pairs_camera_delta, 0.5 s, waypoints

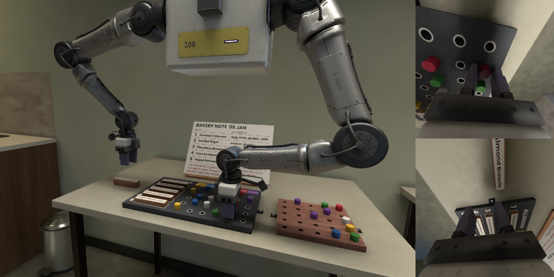R -335 95 931, -2 99 16, 32 -15 94, 39. L 69 233 706, -2 99 17, -32 15 -93, 29. Camera 372, 2 -99 -16

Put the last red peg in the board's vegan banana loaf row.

R: position x=+0 y=+0 z=+0 | L: position x=+36 y=-71 z=-24 grip=+6
